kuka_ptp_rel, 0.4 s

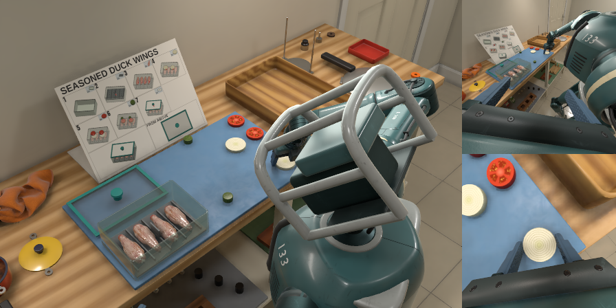R joints 69 107 -94 122 -121 60 77, 300 -530 888, 24 -28 -93, -76 -65 0, 64. L joints -13 59 59 137 -38 85 -43, 236 238 1191, 19 -90 -39, -97 -10 -24, 110. Torso joints 405. Base. Camera -9 576 1921, 30 -68 -66, -91 -41 0

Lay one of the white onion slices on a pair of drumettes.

R: PTP_REL {A1 2.02, A2 -2.86, A3 5.97, A4 5.46, A5 2.52, A6 8.53, A7 1.58}
R: GRIP(63.1)
